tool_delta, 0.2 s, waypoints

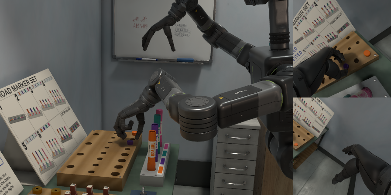R 56 190 1594, 0 100 0, -100 0 8, 96, tips 15 -12 123, 21 106 124, 4 106 125, -13 107 122, -28 104 102. L -44 450 1246, 0 100 0, 99 0 -14, 29, tips 15 -25 125, 24 -68 125, 6 -69 125, -10 -40 66, -21 -40 59. Base. Camera 481, 1 24 97, 100 -3 0

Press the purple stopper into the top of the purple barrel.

R500500500 L500501515500500500499t500500500i500500500m499500500r500500500l500500500 B500500500
